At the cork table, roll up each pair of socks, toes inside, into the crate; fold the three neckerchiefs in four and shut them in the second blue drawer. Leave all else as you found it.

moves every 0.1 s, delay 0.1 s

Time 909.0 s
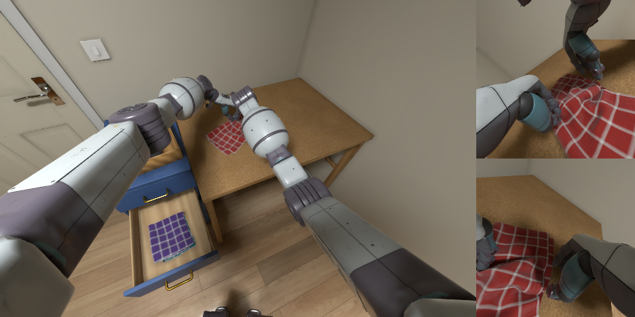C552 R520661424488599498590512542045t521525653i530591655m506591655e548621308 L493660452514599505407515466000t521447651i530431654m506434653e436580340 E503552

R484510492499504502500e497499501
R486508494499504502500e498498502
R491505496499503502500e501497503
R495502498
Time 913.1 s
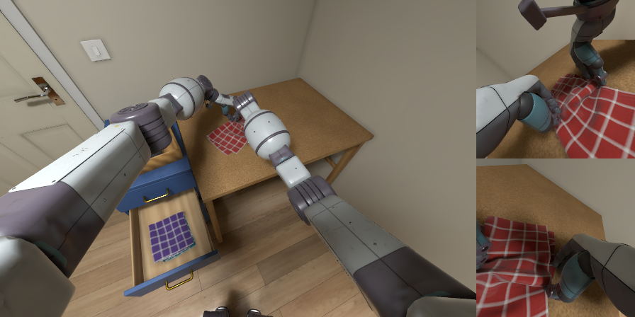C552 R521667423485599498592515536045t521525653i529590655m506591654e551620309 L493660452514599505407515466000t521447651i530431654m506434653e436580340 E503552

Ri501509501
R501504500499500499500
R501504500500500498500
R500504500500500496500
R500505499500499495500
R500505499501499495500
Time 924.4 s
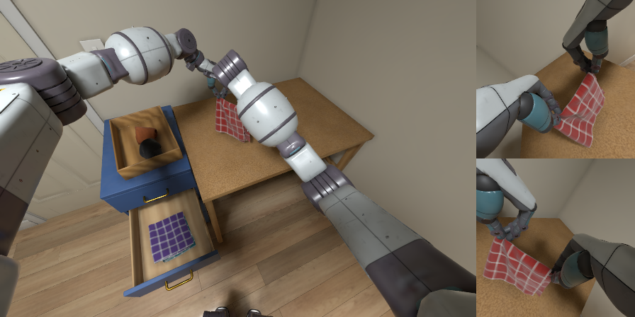C552 R505616411502600503558496581000t519553653i525568656m506560654e561614313 L478616440503600501407503464000t521447651i530431654m506434653e395552336 E503552

R492489492500498499500 L489489490500498499500
R492491493 L491491492
R495495495500499500500e501498501 L494495494500499499500
R498498498e502498501 L497498497
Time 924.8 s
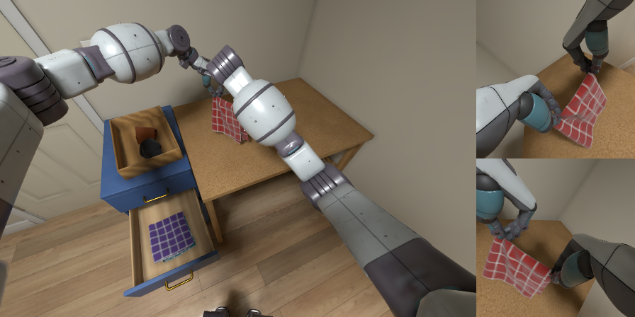C552 R502612408503600504556495583000t519553653i525568656m506560654e559613314 L474612436504600502408504461000t521447651i530431654m506434653e388550333 E503552

Re502498500
R500500500500500500500 L501500500
hold
hold
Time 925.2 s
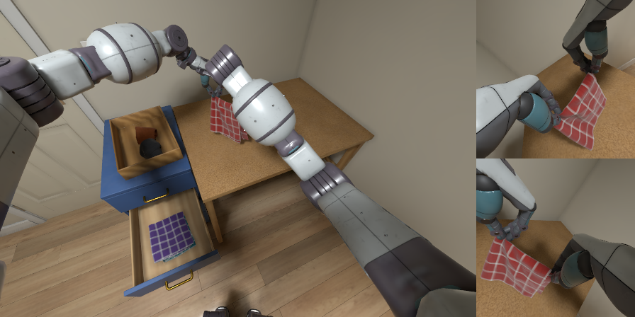C552 R501612408503600504556495583000t519553653i525568656m506560654e560613314 L473612436504600502408505461000t521447651i530431654m506434653e387550332 E503552

R500500500
hold
hold
hold
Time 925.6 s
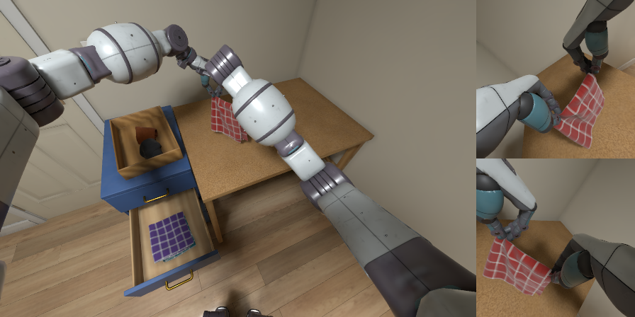C552 R501612408503600504556495583000t519553653i525568656m506560654e560613314 L473612436504600502408505461000t521447651i530431654m506434653e387550332 E503552

hold
hold
hold
hold
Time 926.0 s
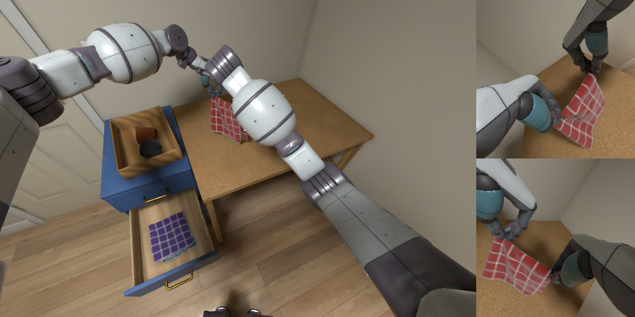C552 R501612408503600504556495583000t519553653i525568656m506560654e560613314 L473612436504600502408505461000t521447651i530431654m506434653e387550332 E503552

hold
hold
hold
hold
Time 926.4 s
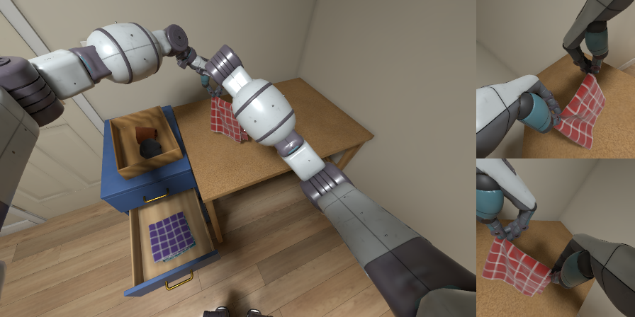C552 R501612408503600504556495583000t519553653i525568656m506560654e560613314 L473612436504600502408505461000t521447651i530431654m506434653e387550332 E503552

hold
hold
hold
hold
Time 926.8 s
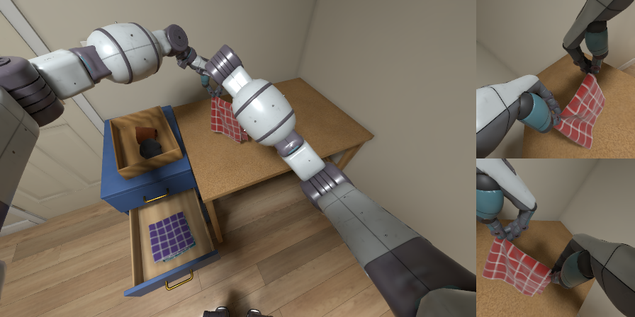C552 R501612408503600504556495583000t519553653i525568656m506560654e560613314 L473612436504600502408505461000t521447651i530431654m506434653e387550332 E503552

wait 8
R500500499 L499500499
R499499494501498500500 L497499492500498500500
R498498488501497500500 L495498484501497500500
R497496480501495500500 L492496476501495499500e471492483
R496495476501494500500 L490496471501494498500e467490480
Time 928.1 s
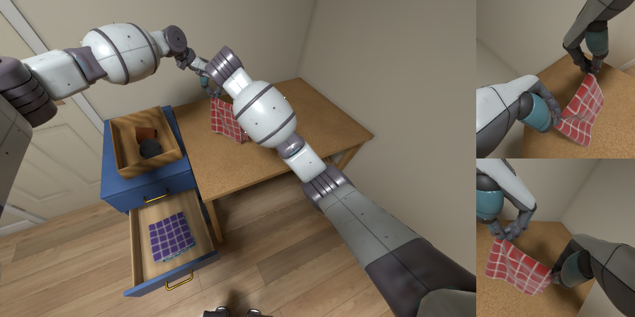C552 R500612405503600505554494584000t519553653i525568656m506560654e561614313 L472612433504600502409505459000t521447651i530431654m506434653e383549330 E503552

R496496475501493499500 L489496468501493498500
R495497476501493499500 L489497468501494498500
R494497476501493499500 L488497470501494498500
R493498476501494500500 L488498470500494499500
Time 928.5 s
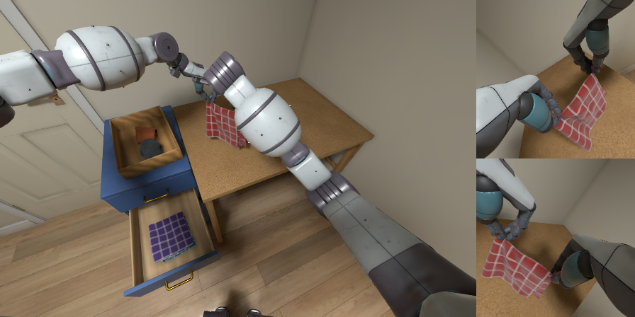C552 R499610396503600507546492588000t519553653i525568656m506560654e564617310 L468610421506600505413507451000t521447651i530431654m506434653e369545321 E503552

R493499477501494500500e508505493 L488498470500493499500e474491477
R493498477501494500500 L488497470500493498500e475491476
R493498477501493499500 L487498470500494498500e475493474
R491500478500493499500 L486500471500494499500
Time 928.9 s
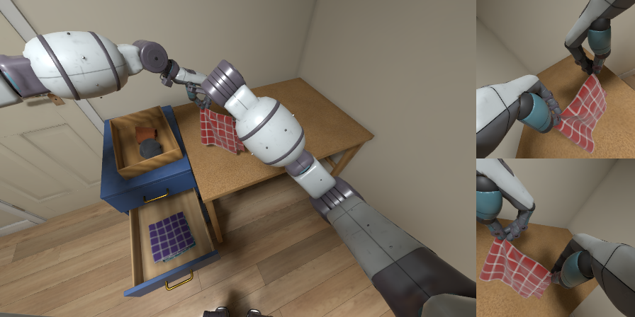C552 R496609386503599510538490592000t519553653i525568656m506560654e568620307 L463609409507600506418510443000t522447651i530431654m506434653e358542311 E503552

R490499480501493499500 L486498472501494499500
R490499480501493500500 L485499472501494499500
R490500480501494500500 L485500472500494498500
R489499481501494500500 L485499473500493498500
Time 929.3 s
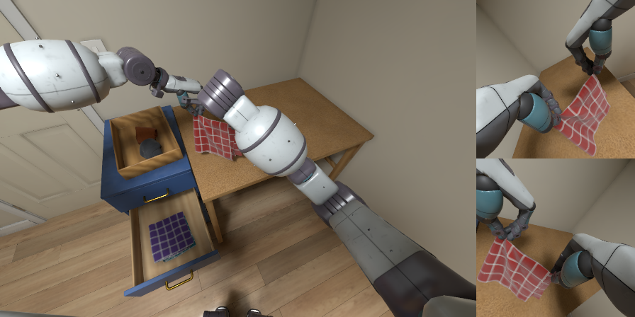C552 R492609378503599512529488595000t519553653i525568656m506560654e569623304 L457609397508599508424512436000t522447651i530431654m506434653e349541301 E503552

R487500482501493499500 L485500473500493499500
R487500483501493499500 L484500474501494499500e482498472
R487500484501493499500 L483500474501494499500e483498471
R486500485501493500500 L483500474501494499500e484500471
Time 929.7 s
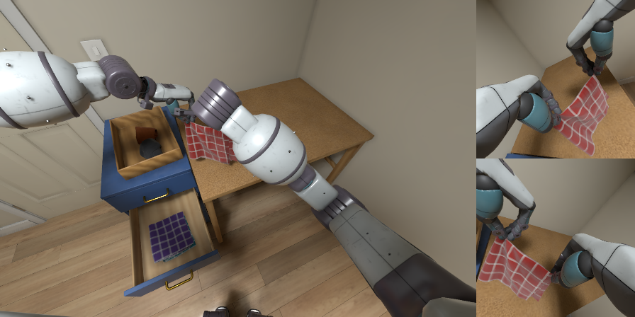C552 R487609370503599514520486597000t518553653i525568655m506560654e569625302 L451609387509599510430514430000t522447651i530431654m506434653e341541289 E503552

R485499487500493500500 L483500475500493499500e485501471
R484501487500493500500 L482501476499493500500
R482500488499493500500e495499502 L481499477499493500500
R481503488498493500500 L480502476498493500500
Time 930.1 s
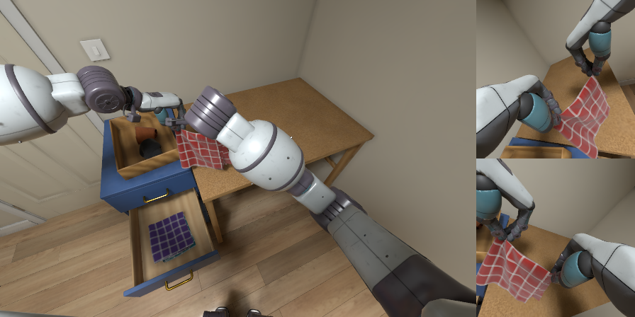C552 R481608364501599516510484598000t518553653i525568655m506560654e567625302 L443608376510599512438515423000t522447651i530431654m506434653e334541277 E503552

R480503488498493500500 L479503476498493501500
R479502488498493500500 L477503477498493501500
R477504487498493500500 L476504477498493501500
R477505488498493500500e489500501 L475505477498493501500
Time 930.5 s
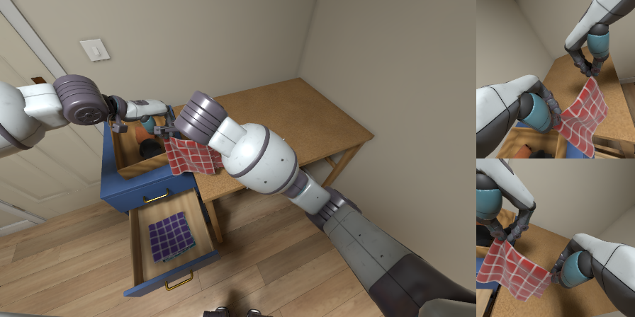C552 R473609359500599513501487599000t518553653i525568655m506560654e564626302 L434609367508599511446513417000t522447651i530431654m506434653e329542265 E503552

R476506488498492500500e495494506 L475506478498493501500
R476506488498492500500e500488512 L475506478498493501500
R477507488498493500500e502485514 L476508478498493501500
R477508488498493500500e502484515 L476508478498493501500
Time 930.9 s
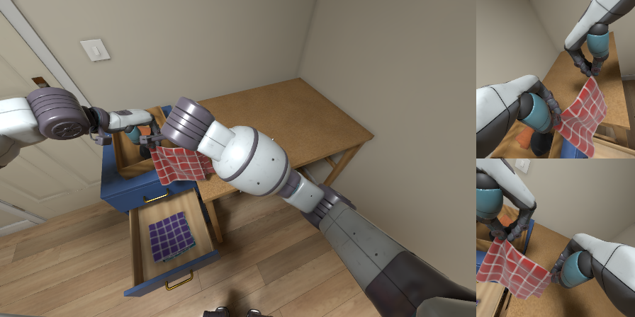C552 R463612354500599511490489599000t518553653i525568655m506560654e561624305 L424612358506599509454511412000t522447651i530431654m506434653e326542251 E503552

R476507489498492500500e502483515 L476508478498493501500
R477509488497492501500e502483515 L476509479498493501500
R478509489498493501500e502482514 L479509479498493501500
R480510489498493500500e501483513 L481510480498493501500
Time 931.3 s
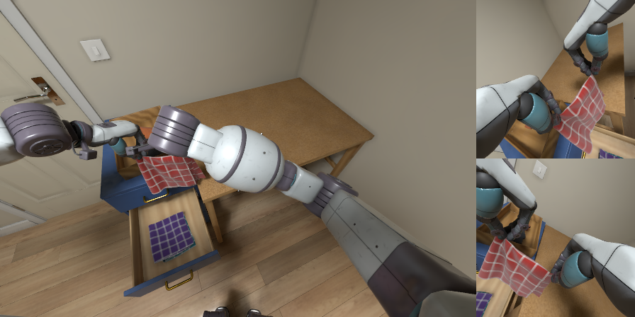C552 R454615349499600508480492598000t518553653i525568655m506560654e562617311 L414615349504600507463508407000t522447651i530431654m506434653e324542238 E503552

R481510489498493500500e498490508 L482510480498492501500
R483511489497492501500 L483511480498492501500
R485511490497492501500 L486511480498493501500
R486510491498493500500 L489510481498494501500
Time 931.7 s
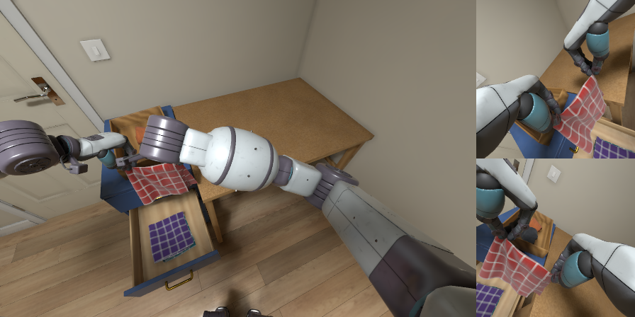C552 R446620345499600505470495595000t518553653i525568655m506560654e561613314 L406620340502600505473505404000t522447651i530431654m506434653e323542227 E503552

R488513490499494500500 L491513481498494501500
R489515489499495500500 L492515481499494501500
R491518489499495500500 L492518480499495501500e501502483
R491520488499494500500 L493520480499495500500i499517493
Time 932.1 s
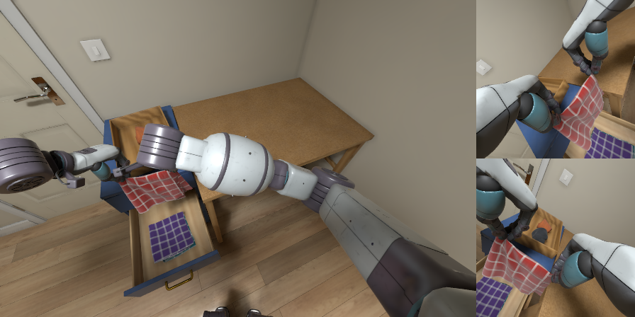C552 R441625341499600503462497592000t518553653i525568655m506560654e559615313 L402625333500600503482503402000t522447651i530431654m506434653e323541220 E503552

R492523488499494500500 L494522480499495500500
R493525487499495500500e503507493 L495524479499495500500
R494527487499495500500 L496526480499495500500
R495527487500495500500 L496527480499495500500
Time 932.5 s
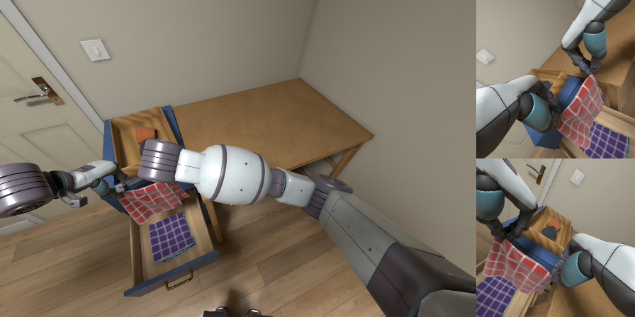C552 R437634335499600502455498589000t518553653i525568655m506560654e559618310 L399634324500600502489502401000t522447651i531431654m506434653e324541215 E503552

R495528487499495500500 L497528479499495500500
R495527486499495500500 L498528479499495500500
R496527485499495500500 L499528480499495500500
R498527486500495500500e507507492 L499527481499495500500
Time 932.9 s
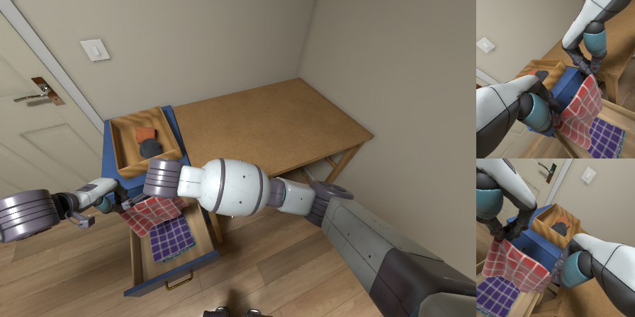C552 R435645330499600501449499586000t518553653i525568655m506560654e561623306 L398645316500600501496501400000t522447651i531431654m506434653e324541213 E503552

R499527486500495500500 L500526481499495501500e498498509
R500526486500496500500 L501525481500496501500e498495514
R500526485500498501500 L502526481e498496515
R501525485501499501500 L502525481501500500500e499497515
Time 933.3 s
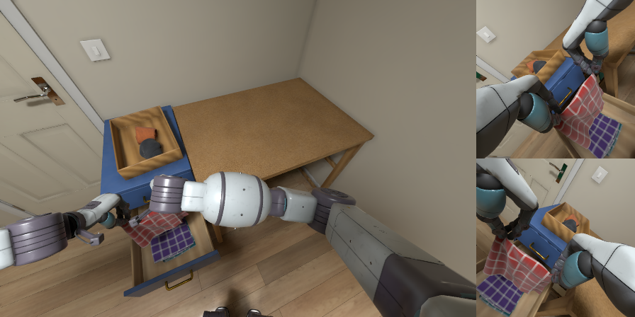C552 R434656324500600501443499582000t518553653i525568655m506560654e563626302 L398656308500600500502500400000t522447651i531431654m506434653e324541216 E503552

R501525482501500501500 L502525481502500500500e498497517
R502525481502500501500e506518476 L502525481502500500500e499500519
R503526481502500502500e508519473 L502525482502500500500e499504520
R505526481 L503525481e501507521
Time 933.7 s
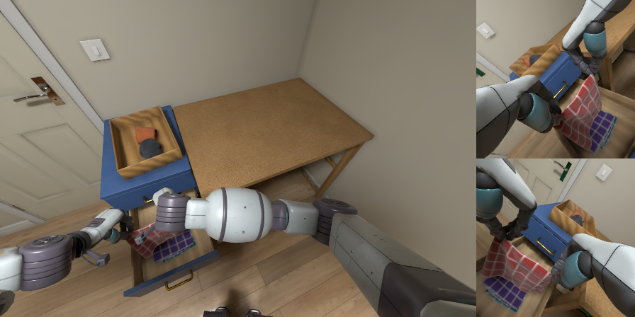C552 R434666317498600502443497582000t518553653i525567655m506560654e565631295 L398666301500600503503503400000t522447651i531431654m506434653e323540223 E503552

R506526481502500501500 L504526481501500500500e500510522
R505525481 L504525482502500500500e501513522
R504520484501500501500 L504520486
R503515488501499501500 L503514489501500500500
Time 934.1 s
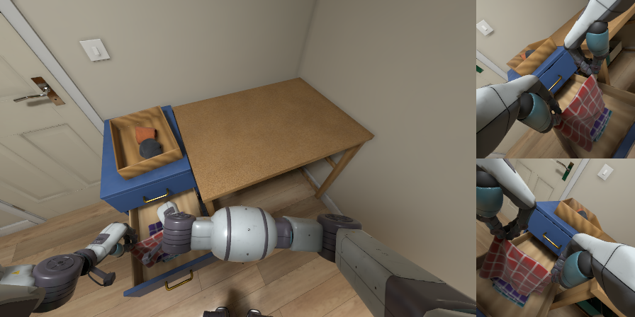C552 R436676310497600505443494582000t518553653i525567655m506560654e569637287 L400676294500600506503506400000t522447651i531431654m506434653e323544231 E503552

R502507494 L502507495
R501503498500500500500
R500500500
hold
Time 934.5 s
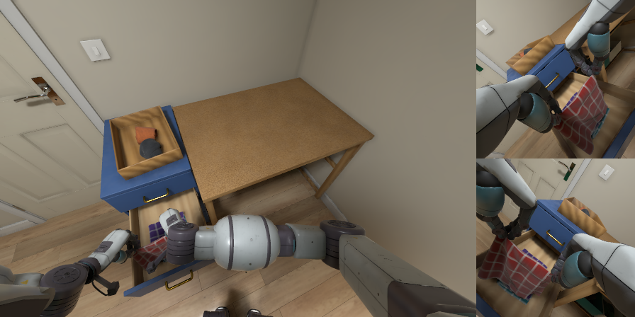C552 R437680307496600506443493582000t518553653i525567655m506560654e571639284 L401680291500600507503507400000t522447651i531431654m506434652e324546235 E503552

hold
hold
hold
hold
